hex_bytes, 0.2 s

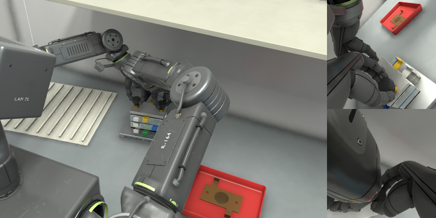R 21 652 854, 0 100 0, 78 -1 63, 22, tips 10 21 105, 21 56 105, 5 56 105, -8 35 48, -18 34 43. L -60 651 874, 0 100 0, -92 0 39, 23, tips 15 -21 105, 21 -57 106, 5 -56 105, -8 -35 48, -18 -35 43. Base. Camera 1575, 2 62 78, 100 -4 0

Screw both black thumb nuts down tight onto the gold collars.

80780280281A7FC3CCB167FB7E58027F98227FF7FF8148008008008008008008008008008007FA8183E2B0C7F58138048027F28028017ED804800800800800800800800800800
